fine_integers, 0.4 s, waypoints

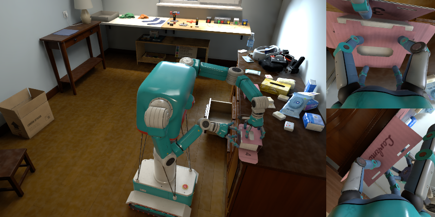R 441 10 55, 93 18 -32, 32 -1 95, 11, tips 0 -9 118, 98 0 106, 0 15 123, -94 0 110. L 528 40 72, 7 4 -100, -79 61 -3, 95, tips 0 54 123, 54 0 123, 0 -54 123, -54 0 123. Base. Camera 299 -1032 924, -24 78 -58, 96 29 0
44148,991,5546,13861,15726,12004,1080,0,-942,11824,9845,0,10641,0,1478,12339,-9444,0,10983,52841,4028,7223,-13544,27483,118,9513,0,5450,12270,5405,0,12312,0,-5404,12322,-5391,0,12331,0,0,0

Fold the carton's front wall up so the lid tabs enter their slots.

43844,1249,6598,13863,15874,11983,1040,0,-859,11759,9903,0,10580,0,1491,12337,-9386,0,10951,52741,4066,6921,-13527,27554,279,9182,0,5458,12266,5486,0,12310,0,-5121,12403,-5425,0,12329,3,1,-4
